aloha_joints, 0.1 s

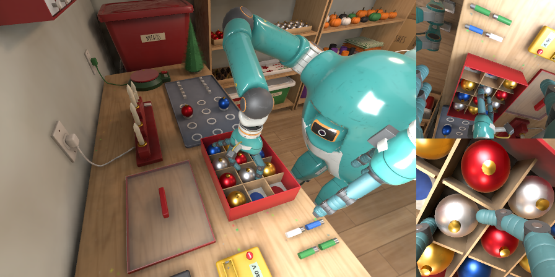R joints 142 37 -102 98 112 -72 138, 461 26 51, 7 -6 -100, 57 -81 9, 101, tips 0 -67 145, 12 -2 138, -12 105 126. L joints 39 132 12 118 -36 77 57, 370 252 221, 9 -24 -97, 95 33 1, 126, tips 0 75 145, 12 -74 147, -12 -74 147. Torso joints 384. Base. Camera 655 364 534, -20 -70 -69, -95 30 -4
[0.675, 2.305, 0.213, 2.052, -0.626, 1.352, 1.000, 1.00, 0.000, 0.075, 0.145, 0.012, -0.074, 0.147, -0.012, -0.074, 0.147, 2.481, 0.640, -1.779, 1.705, 1.958, -1.255, 2.405, 0.80, 0.000, -0.067, 0.145, 0.012, -0.002, 0.138, -0.012, 0.105, 0.126, 0.384, 0.000, 0.000, 0.000]

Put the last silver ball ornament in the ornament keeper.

[0.676, 2.304, 0.212, 2.053, -0.626, 1.352, 1.001, 1.00, 0.000, 0.075, 0.145, 0.012, -0.074, 0.147, -0.012, -0.074, 0.147, 2.485, 0.642, -1.776, 1.704, 1.962, -1.260, 2.403, 0.83, 0.000, -0.069, 0.144, 0.012, -0.001, 0.138, -0.012, 0.106, 0.126, 0.384, 0.000, 0.000, 0.000]
